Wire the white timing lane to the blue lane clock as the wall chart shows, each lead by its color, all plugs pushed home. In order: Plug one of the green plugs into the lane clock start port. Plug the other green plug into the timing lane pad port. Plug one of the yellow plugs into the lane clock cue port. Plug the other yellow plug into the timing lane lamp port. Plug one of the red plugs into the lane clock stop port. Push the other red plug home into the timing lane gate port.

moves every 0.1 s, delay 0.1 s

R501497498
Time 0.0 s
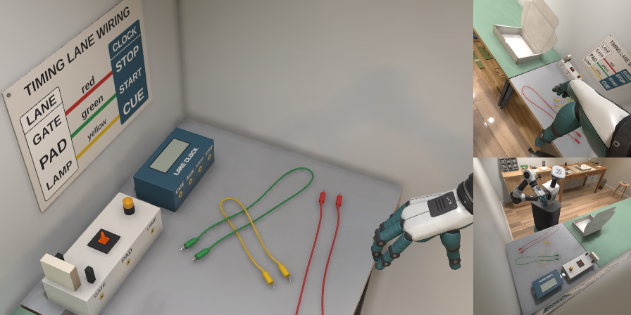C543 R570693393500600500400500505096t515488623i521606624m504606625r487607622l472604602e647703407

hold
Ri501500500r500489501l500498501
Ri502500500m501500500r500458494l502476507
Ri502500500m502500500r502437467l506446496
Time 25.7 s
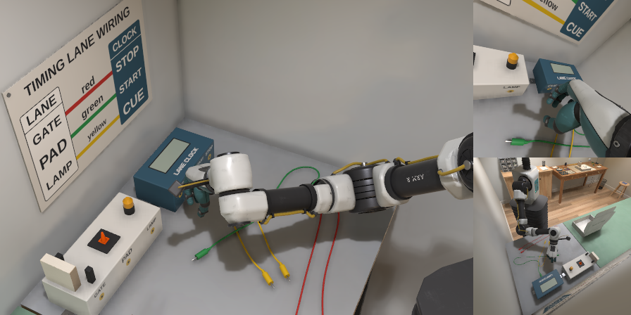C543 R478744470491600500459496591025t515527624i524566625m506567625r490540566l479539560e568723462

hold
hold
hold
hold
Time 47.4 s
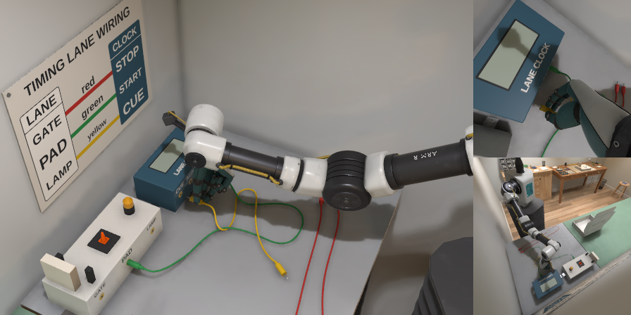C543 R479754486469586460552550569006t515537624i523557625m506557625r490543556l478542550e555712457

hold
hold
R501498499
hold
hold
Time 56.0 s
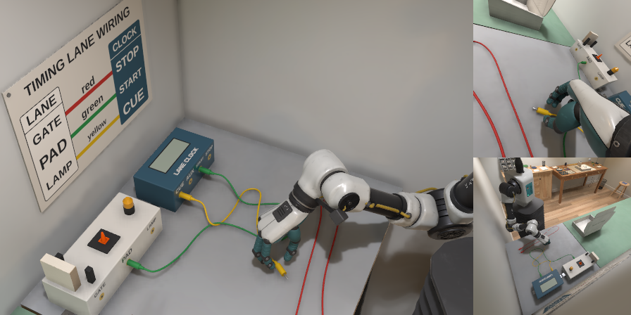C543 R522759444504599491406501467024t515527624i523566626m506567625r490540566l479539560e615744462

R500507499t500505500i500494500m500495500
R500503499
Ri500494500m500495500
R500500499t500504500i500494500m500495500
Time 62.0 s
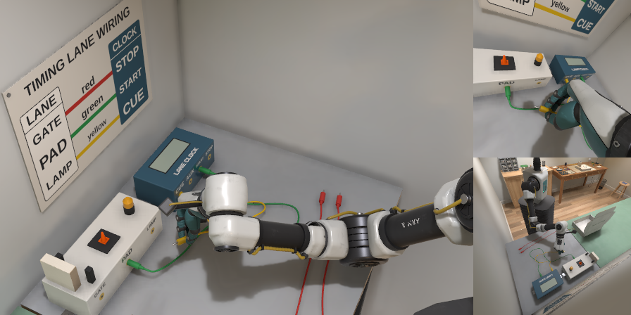C543 R474742448485598487465507593005t515536624i524555626m506556625r490542556l478542551e562732436

R496510511486522499500
R494511513482528499500
R494512513481530499500
R493512513481531498500
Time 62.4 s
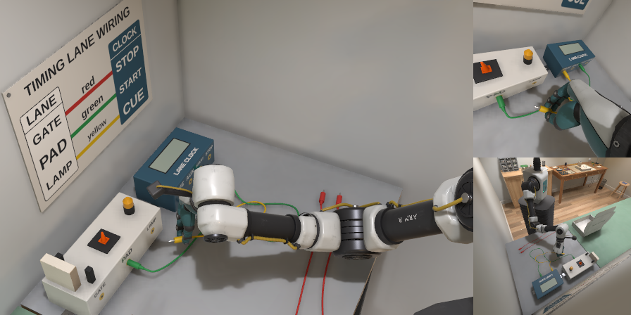C543 R472746452481595476488522597005t514536624i524555626m506556625r490542556l478542551e558728438

R492512512482531498500
R491512511483531497500
R491511510486530496500
R492507508490524495500
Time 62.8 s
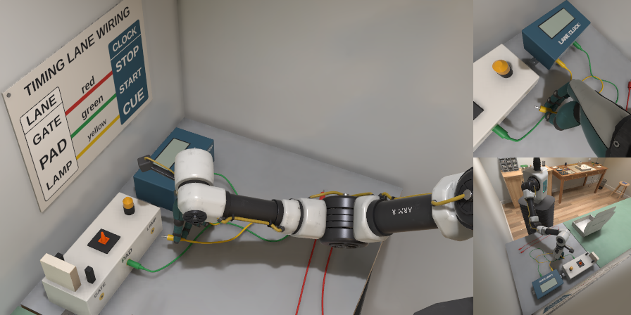C543 R468752457470587462532547582005t514536624i524555626m506556625r490542556l478542551e550721440

R494503504493516494500
R497500501496508495500
R499498500499503496500
hold
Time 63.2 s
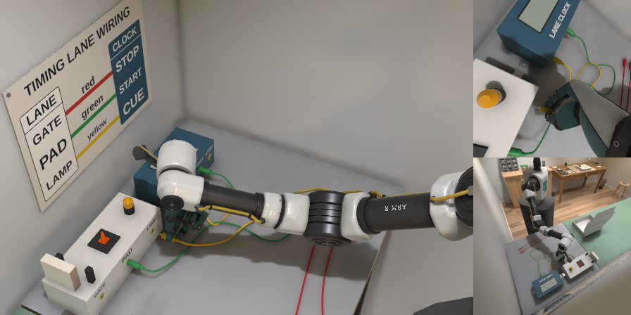C543 R465754458468586460551551570005t514536624i524555626m506556625r490542556l478542551e544718438

hold
hold
R499498500500502500500
R498498501499503500500
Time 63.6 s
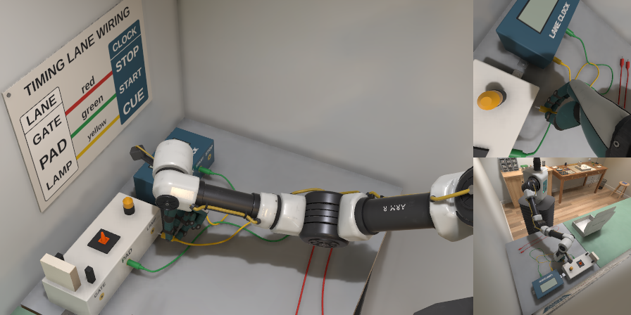C543 R465754459470587461552550570005t514536624i524555626m506556625r490542556l478542551e543717437

R496498502
R497498502
R496498502
R497498502
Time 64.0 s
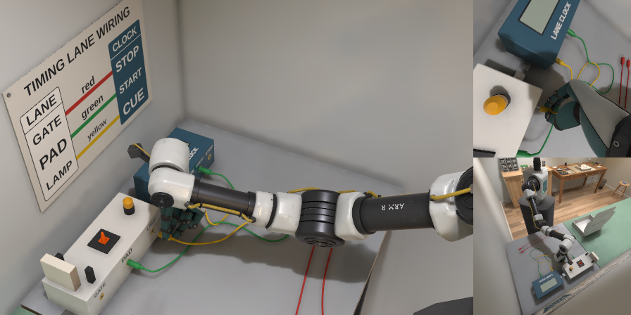C543 R463754459469586461554550568005t514536624i524555626m506556625r490542556l478542551e541716436

R496498502
R496497501
hold
R499498500
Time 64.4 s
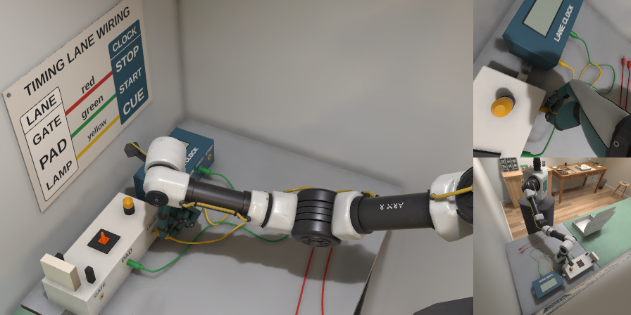C543 R461754460469587460554550568005t514536624i524555626m506557625r490542556l478542551e539714435

hold
hold
hold
R497497500t504522492i497487494m500490495
R495496501m500489495
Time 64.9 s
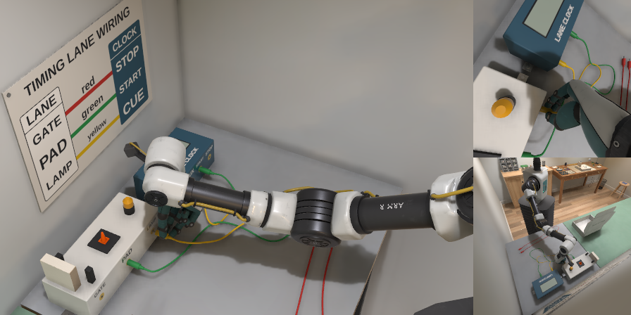C543 R461754460469587461554550568005t513536624i524555626m506557625r490542556l478542551e538714434

R494496501
R494497500t504522491
R493496501
R492496501
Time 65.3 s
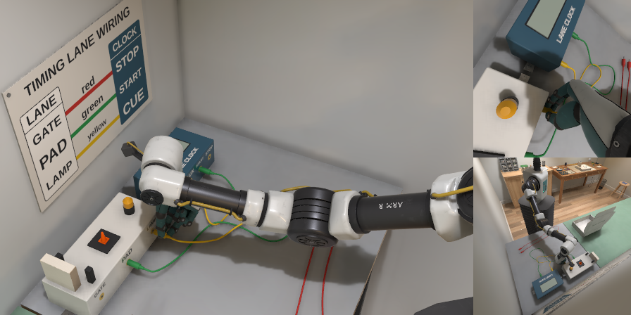C543 R460754461470587460554550568005t513536624i524555626m507557625r490542556l478542551e536712433

R492496502
R492496501
R494497501
R494496501
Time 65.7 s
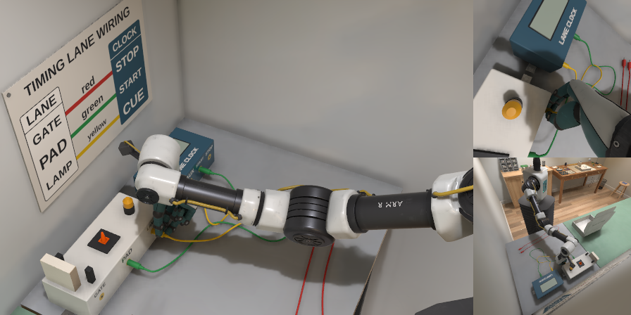C543 R459754461470587460555550568005t513537624i524556626m507557625r490542556l478542551e534710432

hold
hold
R498497500t503517494i498490496m499491496
R501498499t501506499i499497499m500497499
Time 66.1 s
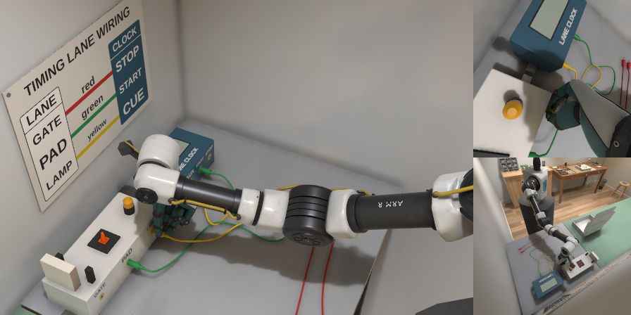C543 R459754461470587460555550568005t513537624i524556626m507557625r490542556l478542551e534709432

R502498498t500499500i500501500m500501500
R503498498t500497500i500503500m500503500
R504495498500497501500t500496500i500505500m500505500
R506492498499493502500t501491500i501512500m500510500r500500503l501498502
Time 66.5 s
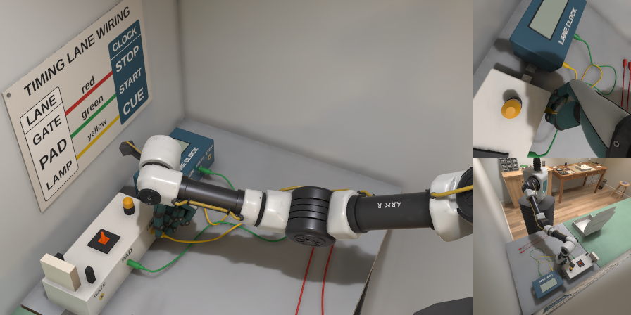C543 R459754461469587461554550568009t513534624i525558626m507559625r490542556l478542551e536711433

R509488500498484503500t501494500i499509499m500507500r500499504l500499503
R511485502497475504500t501496500i499504499r500498507l501498505
R513485504497468505500r500500504l500499503
R513486503497465505500t501500500r500500503l501498503
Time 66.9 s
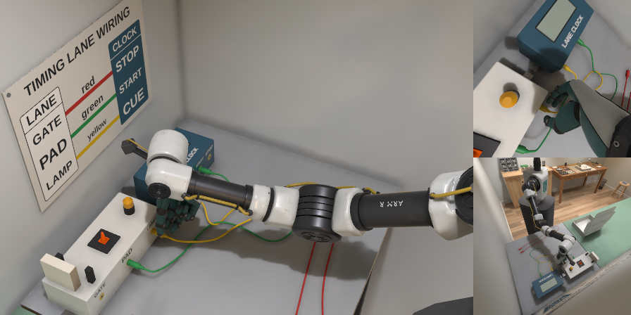C543 R462750461476584452534554577025t514527624i524567625m507567625r490541562l478540555e542714441

R513489503497464504500r500500502l501499503
R512489503498463504500r500500502
R511490503499464504500r500500502
R511491503499464504500l500500501
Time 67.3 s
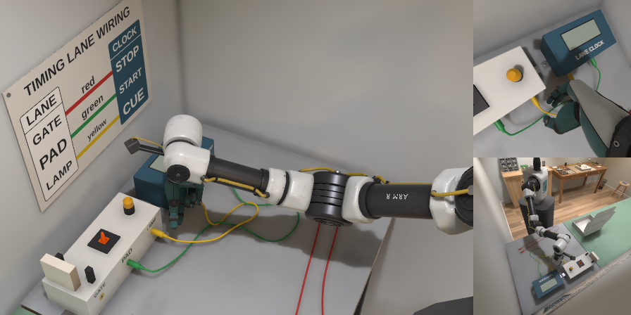C543 R467747462495582443497557582025t515527624i524566625m507567625r490541564l479539558e547713447

R511492503500465504500r500499501
R511492504501465504500r500499501
R510493504502465504500
R510494504502464504500
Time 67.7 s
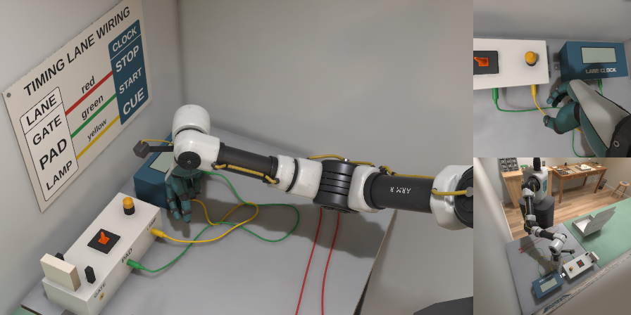C543 R472744464517582446457556571025t515527624i524566625m507567625r490540566l479539559e551711453

R509494504502464504500
R510495505502465505500
R509496505502465505500
R509497506502465505500
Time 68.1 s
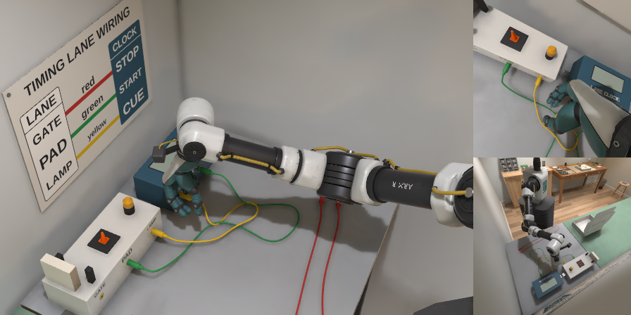C543 R475743467535585461426551544025t515527624i524566625m507567625r490540566l479539559e554709457

R508497506502465506500
R508498506503466506500
R508499506503466507500
R507500507502466507500
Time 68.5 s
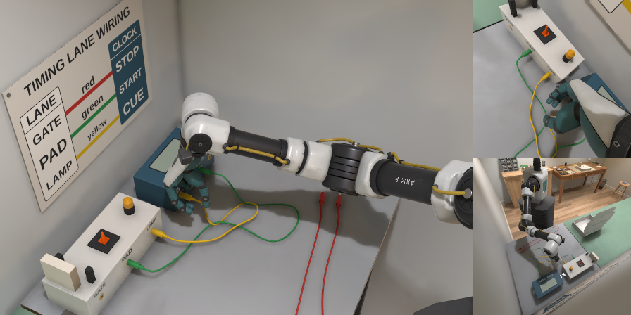C543 R479743470543589482410544506025t515527624i524566625m507567625r490540566l479539559e556706460

R508500507501465507500
R508501507501466507500
R509501507500466508500
R509501508500467508500
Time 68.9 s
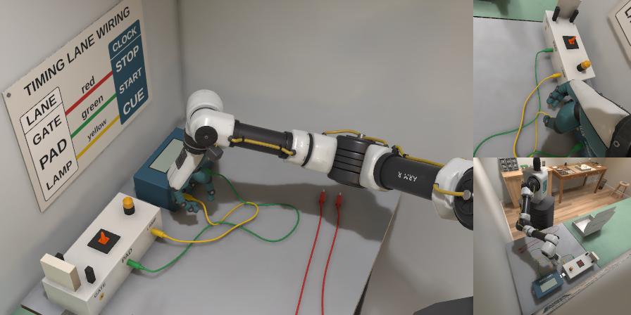C543 R481744474537593503413536466025t515527624i524566625m507567625r490540566l479539559e559704464

R510501509499469508500
R510501509498473507500
R509500508498481505500
R507500505499489503500
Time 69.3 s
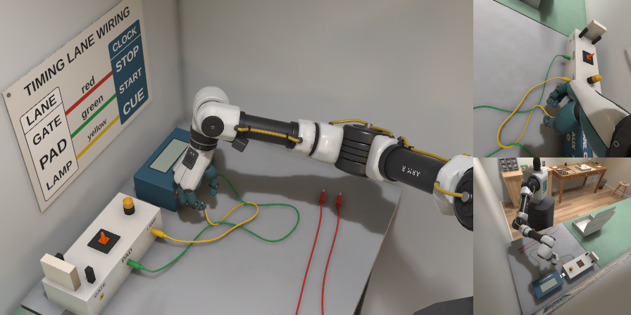C543 R483745478524596515431527433025t515527624i524566625m507567625r490540566l479539559e563700468

R504499502499495502500
hold
R502498499500500500500
hold
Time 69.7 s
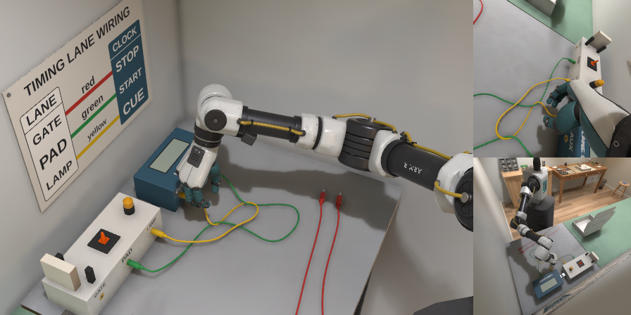C543 R485745480519597515438524425025t515527624i524566625m507567625r490540566l479539559e564698469

hold
R501496499
R501490499e498495498
R501483499500500501500e498488497
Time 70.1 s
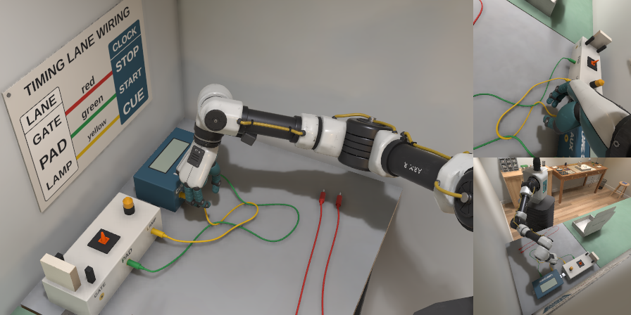C543 R485745480520597515438525426025t515527624i524566625m507567625r490540566l479539559e564698469

R501475499e498481496
R502471498e497478496
R502470498e497478496
R502472499e497479496
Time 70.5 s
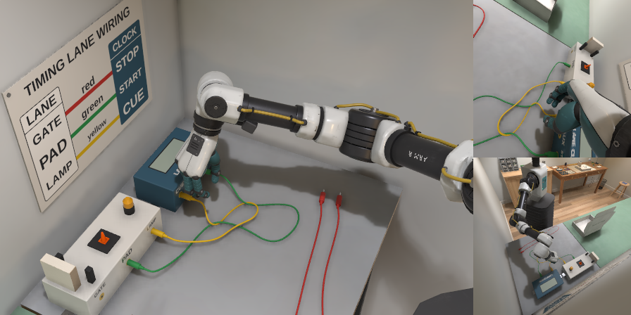C543 R485734479519597515438524426025t515527624i524566625m507567625r490540566l479539559e564690468

R501476499e496480495
R501476499e496479495
R501475499e496478495
R502474499e497478496
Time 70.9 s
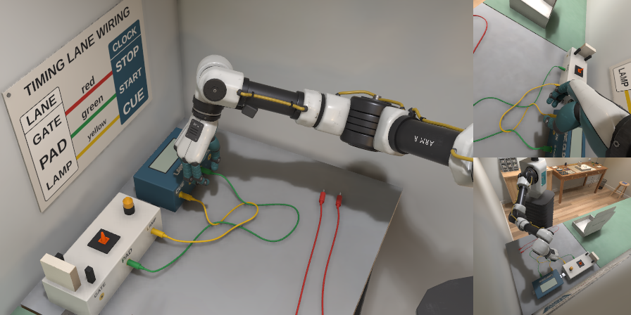C543 R484726479519597515438524426025t515527624i524566625m507567625r490540566l479539559e563683467

R502477499e497479496
R502477499e497479496
R501477499e497479496
R501477498e497479496
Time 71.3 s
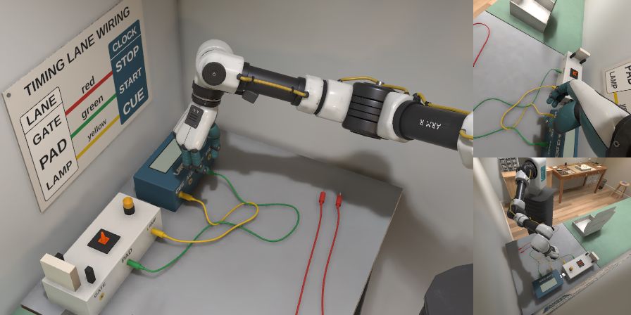C543 R485716480519597515438524426025t515527624i524566625m507567625r490540566l479539559e563673466

R501481498e497480495
R502488498e497486496
R502495499
hold
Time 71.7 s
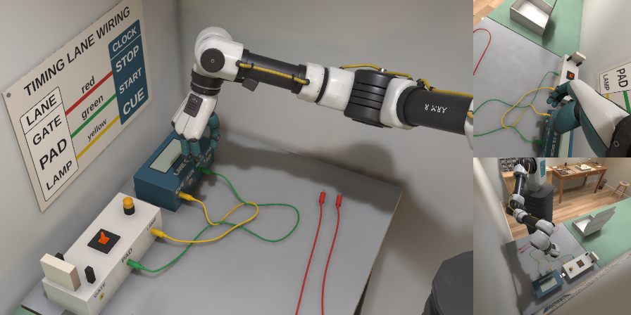C543 R485711479519597515438524426025t515527624i524566625m507567625r490540566l479539559e563667465

hold
R501496499500500500500
R501496499
R502497499
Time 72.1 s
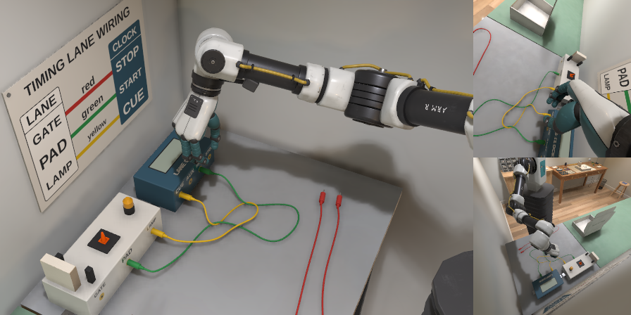C543 R485712479519597515438524426025t515527624i524566625m507567625r490540566l479539559e563667465

R506500500500498499500
R514503501500495499500
R530509504498486498500
R545514506497476497500
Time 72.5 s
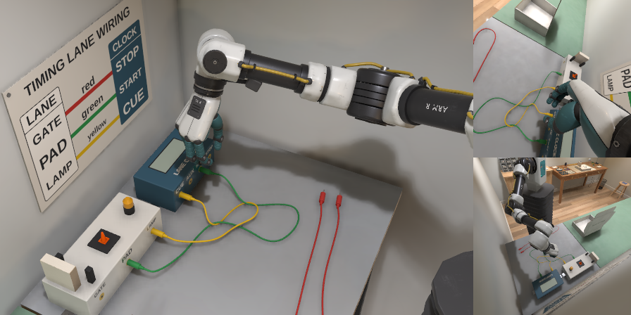C543 R489714480519597516444524421025t515527624i524566625m507567625r490540566l479539559e567666468

R552516507496468497500
R552516506496465497500
R550516506496464497500
R550517505495462496500
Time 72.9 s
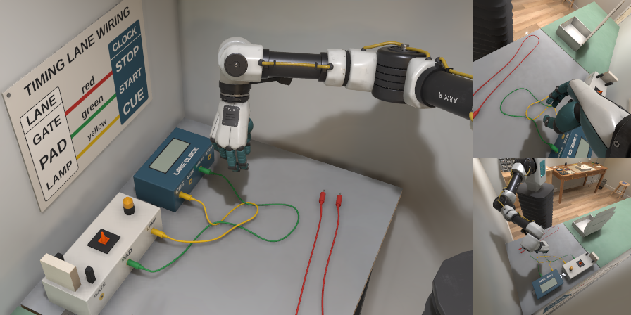C543 R509721484515597520484522404025t515527624i524566625m507567625r490540566l479539559e577658476

R548517506495462496500
R547518506494462496500
R546518506494462497500
R546520506494462497500
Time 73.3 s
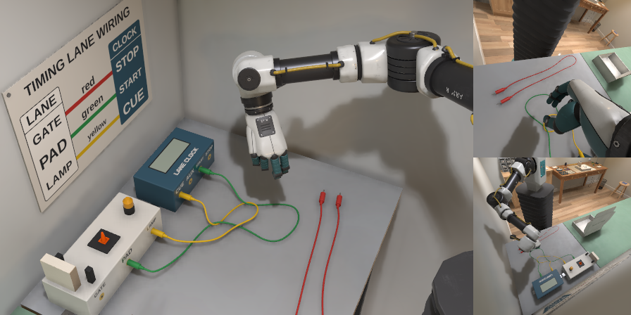C543 R524728486510598519528516405025t515527624i524566625m507567625r490540566l479539559e581655478

R545521506494462497500
R544523506494462496500
R542525506494463496500
R538527505494466497500
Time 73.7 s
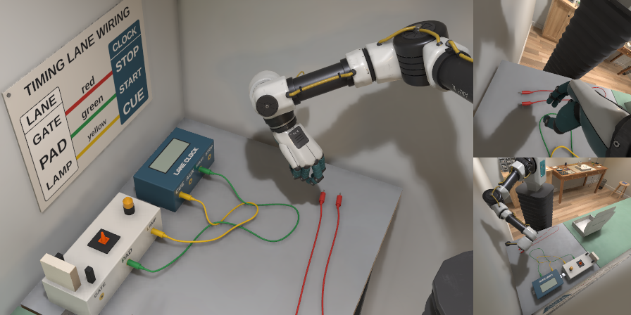C543 R540737489505599515571507430025t515527624i524566625m507567625r490540566l479539559e585652480

R531528503495473498500
R522526502497481499500
R511518500499490500500
R505509499500495500500
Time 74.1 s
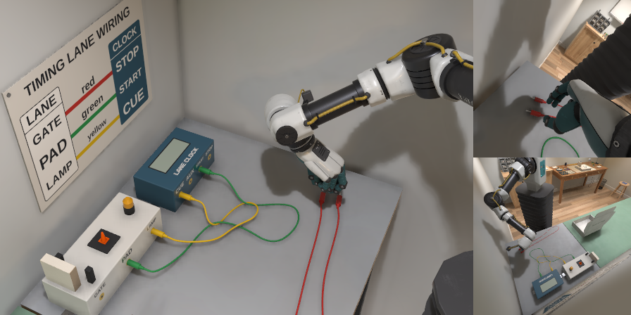C543 R551749491503599510591502458025t515527624i524566625m507567625r490540566l479539559e592661478

hold
R500499499
hold
hold
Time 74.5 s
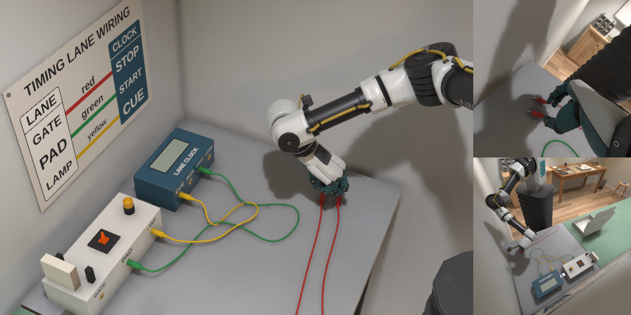C543 R551750491502599510592502460025t515527624i524566625m507567625r490540566l479539559e592662477

hold
hold
hold
R500497499
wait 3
R500501499
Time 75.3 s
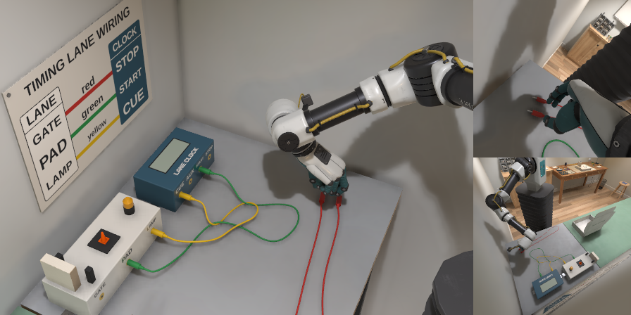C543 R551750491503599511591502460025t515527624i524566625m507567625r490540566l479539559e592662477

R500506500
R501512501
R501517501500499500500
R500518501
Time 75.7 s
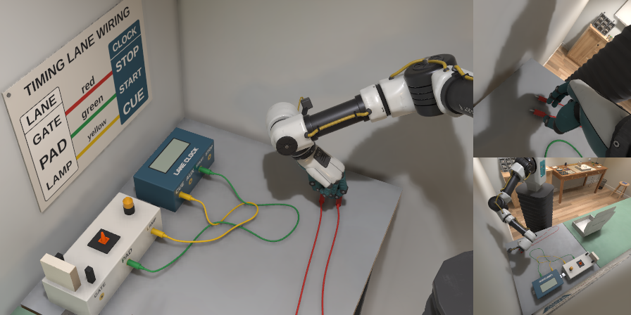C543 R552755492503599510592502460025t515527624i524566625m507567625r490540566l479539559e593670474

R500517500500499500500
R500512499
R500509499t500504500i500496500m499495500
R500505499
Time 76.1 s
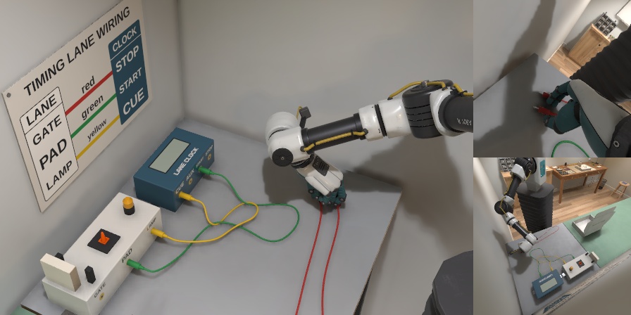C543 R551760492503599510592501461024t515527624i524566625m507567625r490540566l479539559e592677470

Rt500504500i500496500m500495500
Rt500504500i500496500m500495500
Ri500496500m500495500
Rt500504500i500496500m500495500
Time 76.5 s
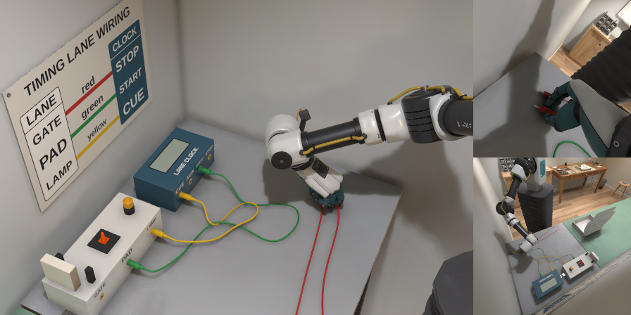C543 R551762492503599510592502461012t515533624i524560625m506559625r490540566l479539559e592679468

Rt500504500i500495500m500495500
R500499499t500499500i500495500m500498500
Rt500501500i500499500
Rt501509497i499498498m500497498r500500499
